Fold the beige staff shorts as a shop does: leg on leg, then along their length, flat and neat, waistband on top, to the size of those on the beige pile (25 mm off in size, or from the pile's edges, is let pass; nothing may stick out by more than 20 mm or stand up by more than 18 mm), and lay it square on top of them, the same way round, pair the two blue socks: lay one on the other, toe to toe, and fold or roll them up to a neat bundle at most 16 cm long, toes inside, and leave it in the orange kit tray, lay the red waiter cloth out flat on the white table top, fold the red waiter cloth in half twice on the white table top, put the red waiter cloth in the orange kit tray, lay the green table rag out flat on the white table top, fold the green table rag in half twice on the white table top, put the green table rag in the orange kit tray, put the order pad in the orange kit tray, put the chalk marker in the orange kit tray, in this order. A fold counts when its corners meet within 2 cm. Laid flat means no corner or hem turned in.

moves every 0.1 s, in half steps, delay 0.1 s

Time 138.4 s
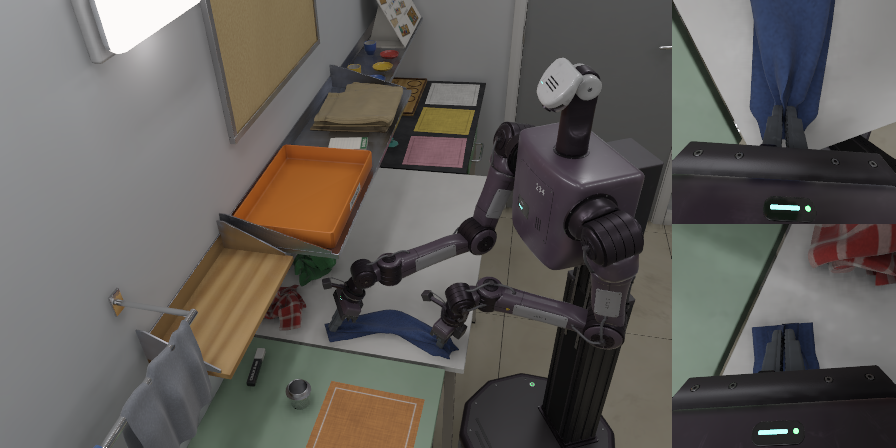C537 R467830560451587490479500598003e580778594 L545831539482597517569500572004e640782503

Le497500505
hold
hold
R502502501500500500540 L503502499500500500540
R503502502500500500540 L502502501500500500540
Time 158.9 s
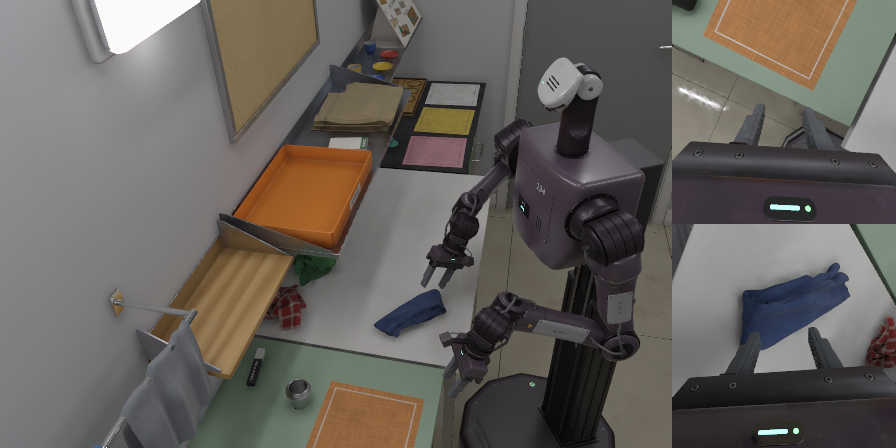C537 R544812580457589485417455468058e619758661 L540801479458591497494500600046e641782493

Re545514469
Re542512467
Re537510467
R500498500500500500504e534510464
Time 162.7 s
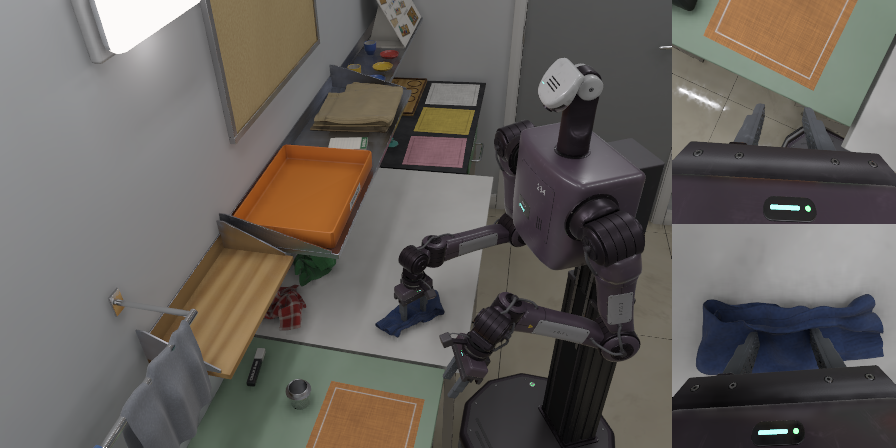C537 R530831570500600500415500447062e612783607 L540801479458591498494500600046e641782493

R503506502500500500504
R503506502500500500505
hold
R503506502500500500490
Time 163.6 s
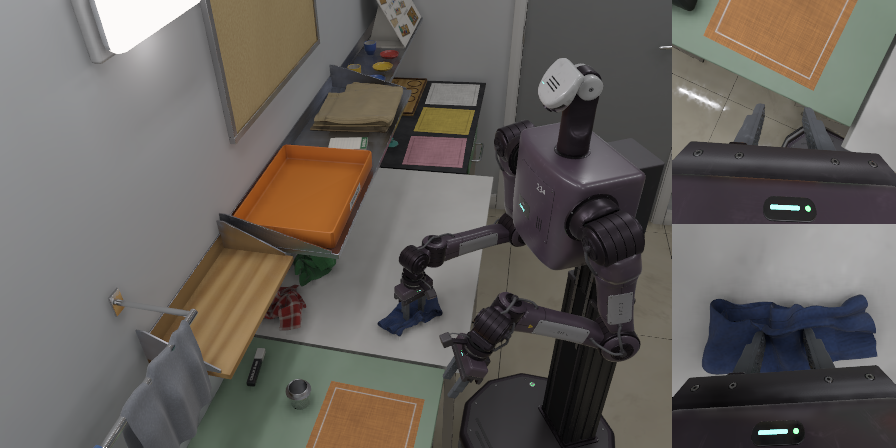C537 R530831570499600500415499447040e612783607 L540801479458591498494500600046e641782493

hold
hold
R503506502500500500490
R503506502500500500490
R503506502501500498492
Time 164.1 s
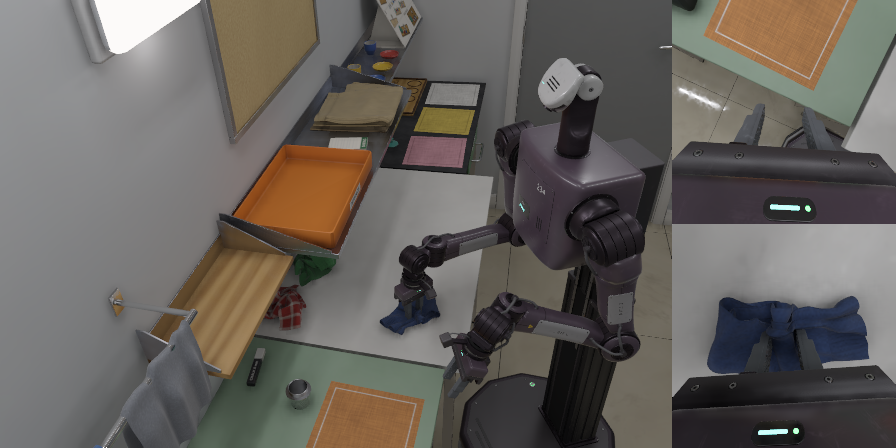C537 R530831570499600500415499447029e612783607 L540801479458591498494500600046e641782493

hold
hold
hold
R503506502498500499504
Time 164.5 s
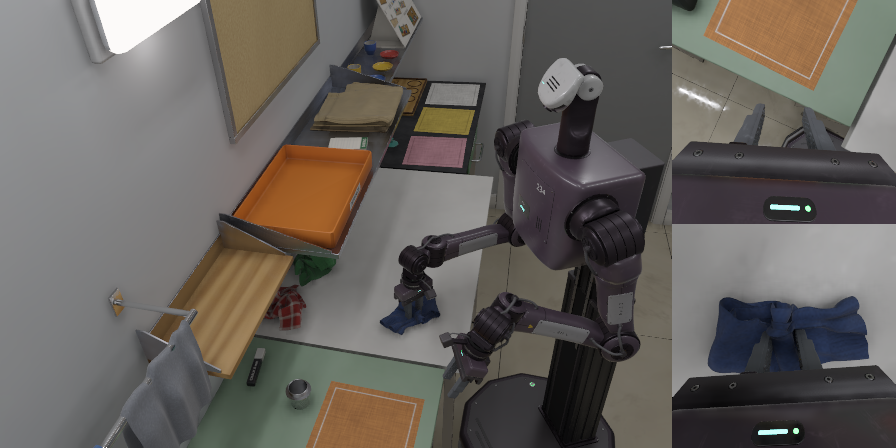C537 R530831570500600500415500447022e612783607 L540801479458591498494500600046e641782493

hold
R503506499500500500490
R502506501500500500490
R503506502500500500490
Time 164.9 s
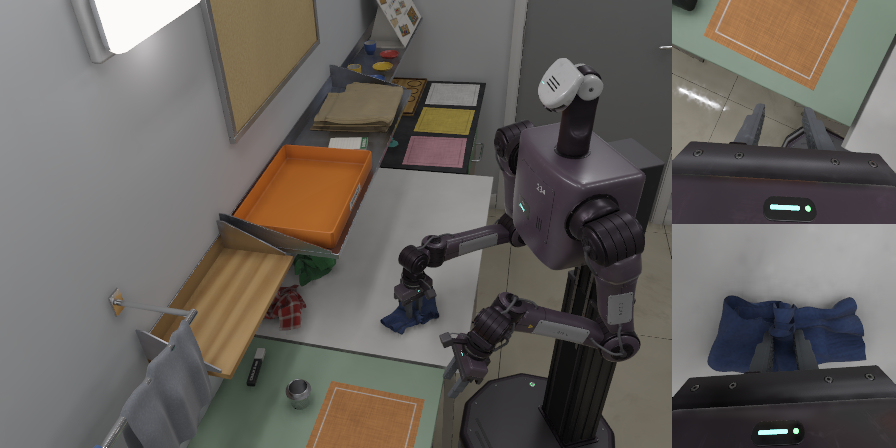C537 R530831570500600500415500447023e612783607 L540801479458591498494500600046e641782493

hold
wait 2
R503506502500500500492
R503506502500500500492
R504506500501500498492
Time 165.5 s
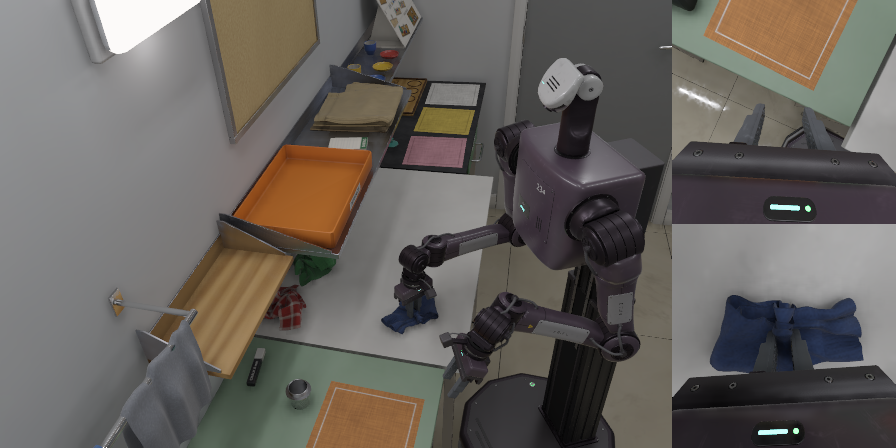C537 R530831570499600500415499447016e612783607 L540801479458591498494500600046e641782493

R504506500501500498493
R502506501500500500494
R503506502500500500494
R503506502500500500494
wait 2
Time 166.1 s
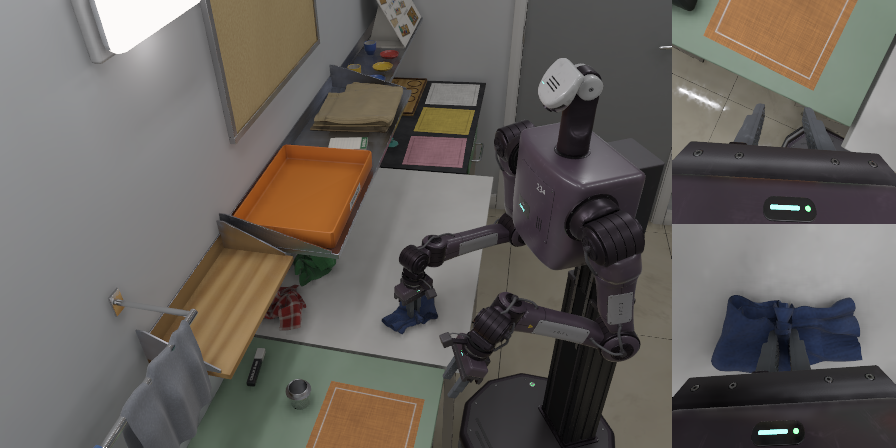C537 R530831570499600500416499446012e612783607 L540801479458591498494500600046e641782493

hold
R504492500
R504478500
R502466501
R502456501
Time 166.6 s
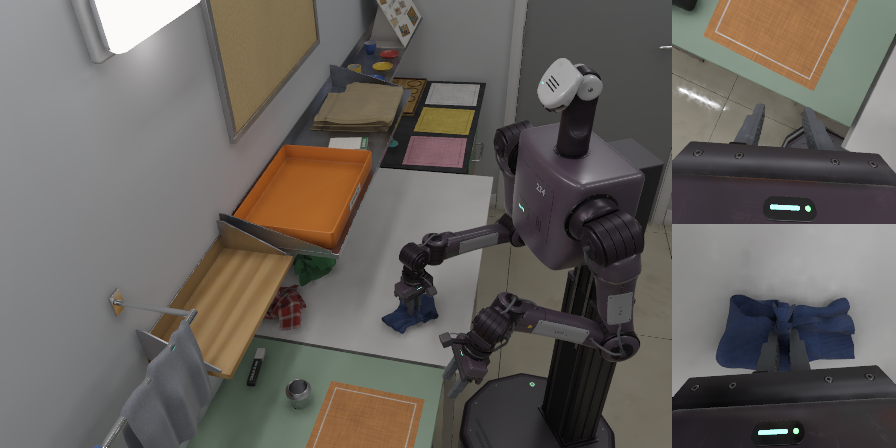C537 R530828570499600500416499446011e612783607 L540801479458591498494500600046e641782493

R502452501
R503452499
R503452499
R502450501
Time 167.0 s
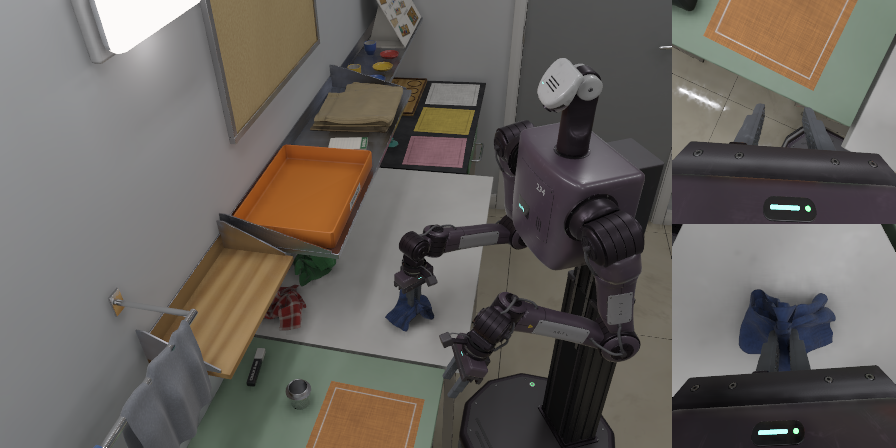C537 R530818570499600500416499446011e612783604 L540801479458591498494500600046e641782493

R501448503
R502448501e482500491
R503452502e473502516
R503470502e472502537
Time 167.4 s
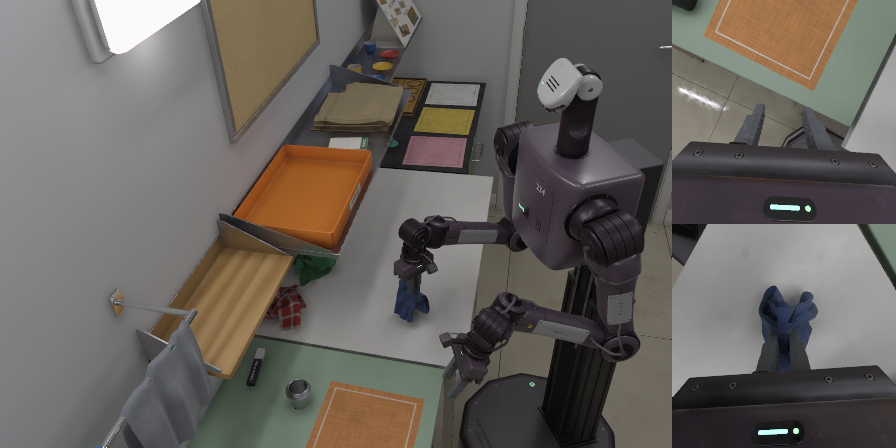C537 R530807570499600500416499446011e610783601 L540801479458591498494500600046e641782493

Re480500528
R502498501
hold
hold
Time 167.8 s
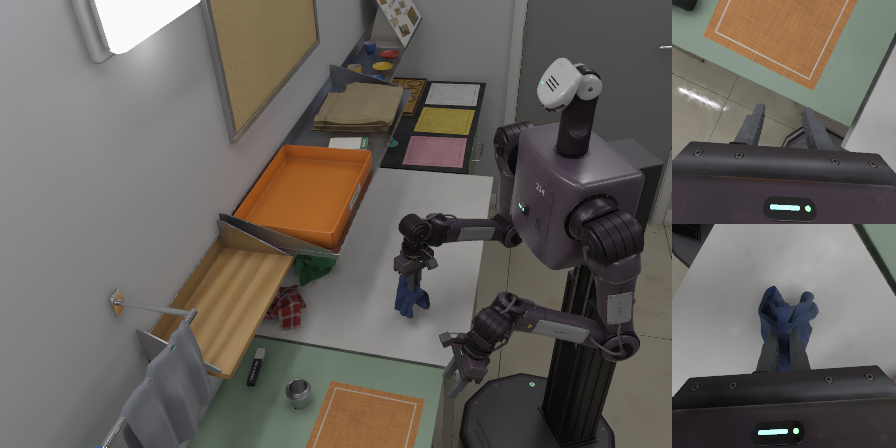C537 R530804570499600500416499446011e606783607 L540801479458591498494500600046e641782493

hold
hold
hold
hold
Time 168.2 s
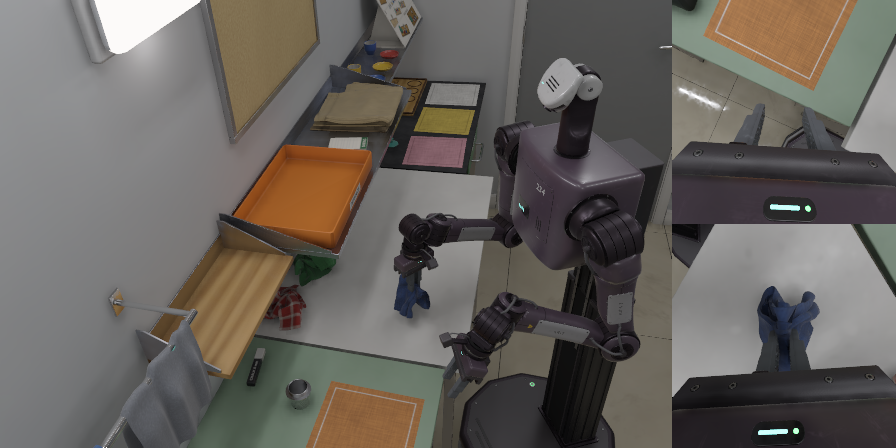C537 R530804570499600500416499446011e606783607 L540801479458591498494500600046e641782493

hold
hold
hold
hold
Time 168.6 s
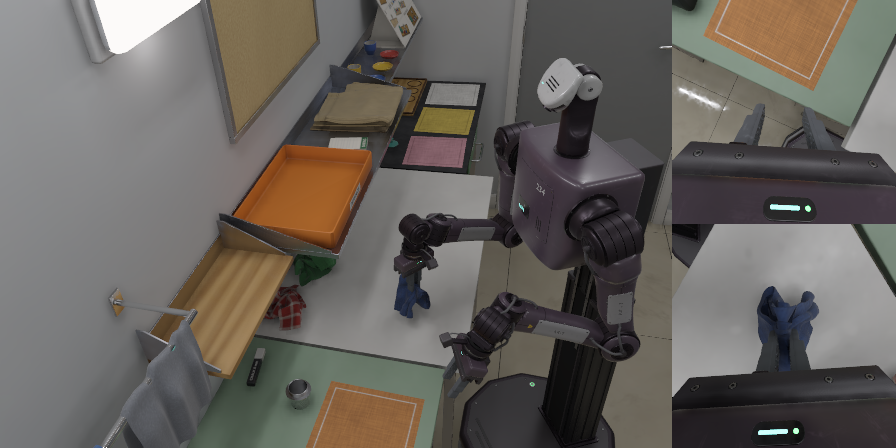C537 R530804570499600500416499446011e606783607 L540801479458591498494500600046e641782493

hold
hold
R502496501 L502496501
R502486501e497486501 L502486501e497488508
R502472501e497470501 L502472501e498472511
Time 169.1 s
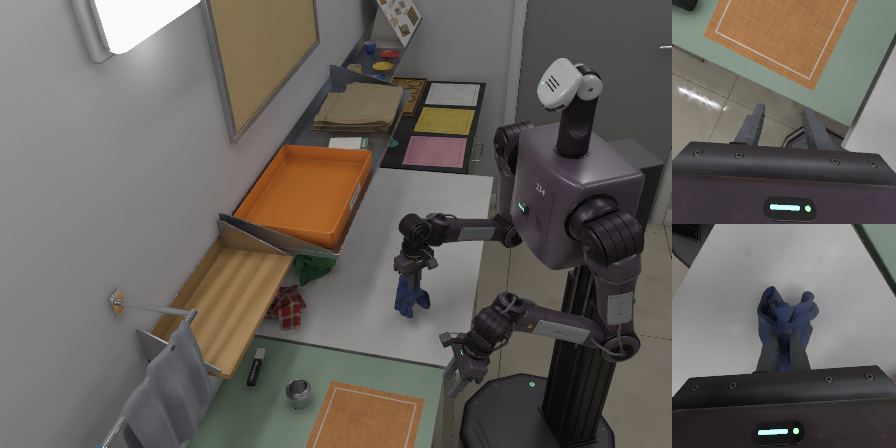C537 R530804570499600500416499446011e606783607 L540801479458591498494500600046e641782493

R502460501e498460499 L502460501e497462505
R503452502e495460497 L502452501e496460491
R502448501e495460497 L502448501e496460483
R503450499e496460500 L502450501e495460490
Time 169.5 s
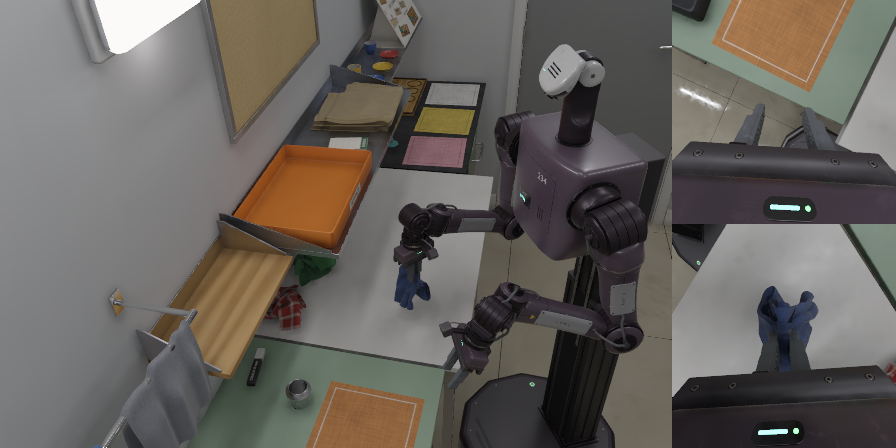C537 R530794571499600500416499446011e606776607 L540791479458591497494500600046e641774493

R503456499e498458499 L503454499e496458500
R502460501e498458499 L502458501e497460505
R502460501e498460499 L502460501e497460505
R502456501e498460499 L502458501e497460498
